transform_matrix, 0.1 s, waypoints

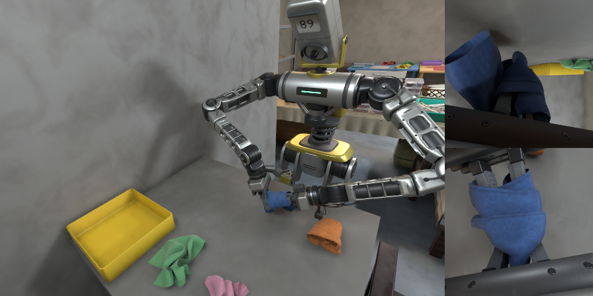R 387 -10 56, -3 35 -94, 93 35 10, 29. L 377 14 79, 36 -87 -34, 93 29 23, 21. Base. Camera 943 330 637, -63 -63 -45, -68 73 -8
right matrix: -0.361 0.932 -0.033 0.387 0.869 0.349 0.351 -0.010 0.339 0.098 -0.936 0.056; gripper: 0.029
left matrix: 0.103 0.928 0.358 0.377 0.403 0.290 -0.868 0.014 -0.910 0.233 -0.344 0.079; gripper: 0.021
base: 0.000 0.000 0.000

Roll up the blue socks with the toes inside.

right matrix: -0.353 0.935 -0.036 0.385 0.867 0.342 0.362 -0.007 0.350 0.097 -0.932 0.057; gripper: 0.028
left matrix: 0.105 0.930 0.353 0.378 0.404 0.285 -0.869 0.012 -0.909 0.234 -0.346 0.079; gripper: 0.024
